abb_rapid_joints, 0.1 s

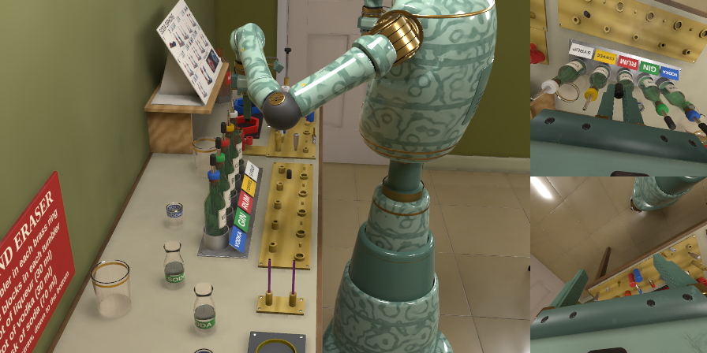R joints -6 126 -26 133 112 -49 45, 255 -417 293, -1 0 -100, -1 100 0, 110. L joints 52 44 -48 111 122 -141 128, 414 241 285, 0 0 -100, -35 94 0, 15. Torso joints 520. Base. Camera -300 1708 1011, 36 -79 -50, -91 -41 1
T_ROB_R: MoveAbsJ [-6.1,126.0,-26.1,133.4,112.4,-49.5,45.3], vmax, fine, tool0;
T_ROB_R: g_MoveTo 110.0;
T_ROB_L: MoveAbsJ [51.8,44.1,-48.2,111.1,122.3,-141.5,128.4], vmax, fine, tool0;
T_ROB_L: g_MoveTo 14.7;
Set_torso [520.4];
Set_base [0.0,0.0,0.0];

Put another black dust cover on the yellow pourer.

T_ROB_R: MoveAbsJ [-6.1,126.0,-26.1,133.3,112.4,-49.4,45.3], vmax, fine, tool0;
T_ROB_L: MoveAbsJ [61.0,39.1,-52.8,101.4,124.0,-141.4,126.4], vmax, fine, tool0;
T_ROB_L: g_MoveTo 8.8;
Set_base [-0.1,-0.2,0.0];
